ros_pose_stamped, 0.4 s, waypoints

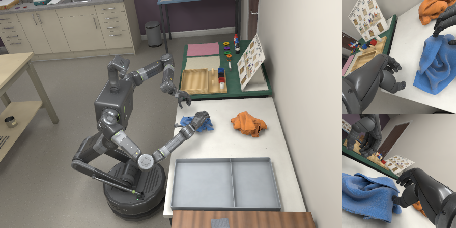R 597 44 72, 30 64 -71, 30 64 70, 40, tips 15 19 124, 21 75 125, 4 74 125, -12 75 122, -28 77 109. L 464 171 94, 0 0 -100, -82 -57 0, 38, tips 15 -20 124, 21 -73 126, 4 -73 125, -12 -74 122, -27 -76 109. Base. Camera 801 -1432 1305, -21 76 -61, 98 17 -13
right_pose: {position: {x: 0.5967, y: 0.0440, z: 0.0719}, orientation: {x: 0.198, y: 0.903, z: 0.372, w: 0.083}}
right_gripper: {position: 0.0399}
right_thumb: {thumb_x: 0.0152, thumb_y: 0.0194, thumb_z: 0.1241}
right_index: {index_x: 0.0212, index_y: 0.0746, index_z: 0.1254}
right_middle: {middle_x: 0.0041, middle_y: 0.0741, middle_z: 0.1251}
right_ring: {ring_x: -0.0124, ring_y: 0.0751, ring_z: 0.1217}
right_little: {little_x: -0.0275, little_y: 0.0767, little_z: 0.1090}
left_pose: {position: {x: 0.4640, y: 0.1707, z: 0.0939}, orientation: {x: -0.887, y: 0.462, z: 0.002, w: 0.000}}
left_gripper: {position: 0.0379}
left_thumb: {thumb_x: 0.0147, thumb_y: -0.0205, thumb_z: 0.1242}
left_index: {index_x: 0.0209, index_y: -0.0734, index_z: 0.1257}
left_middle: {middle_x: 0.0041, middle_y: -0.0733, middle_z: 0.1251}
left_ring: {ring_x: -0.0124, ring_y: -0.0738, ring_z: 0.1217}
left_little: {little_x: -0.0274, little_y: -0.0756, little_z: 0.1091}
base: {forward: 0.0000, left: 0.0000, turn_left: 0.000}

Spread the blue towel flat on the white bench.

right_pose: {position: {x: 0.5978, y: 0.0457, z: 0.0708}, orientation: {x: 0.202, y: 0.918, z: 0.332, w: 0.074}}
right_gripper: {position: 0.0402}
right_thumb: {thumb_x: 0.0153, thumb_y: 0.0193, thumb_z: 0.1241}
right_index: {index_x: 0.0209, index_y: 0.0745, index_z: 0.1260}
right_middle: {middle_x: 0.0041, middle_y: 0.0743, middle_z: 0.1252}
right_ring: {ring_x: -0.0124, ring_y: 0.0749, ring_z: 0.1217}
left_thumb: {thumb_x: 0.0149, thumb_y: -0.0204, thumb_z: 0.1242}
left_index: {index_x: 0.0209, index_y: -0.0738, index_z: 0.1252}
left_middle: {middle_x: 0.0041, middle_y: -0.0735, middle_z: 0.1251}
left_ring: {ring_x: -0.0124, ring_y: -0.0741, ring_z: 0.1217}
left_little: {little_x: -0.0273, little_y: -0.0754, little_z: 0.1090}
base: {forward: -0.0001, left: -0.0001, turn_left: 0.000}
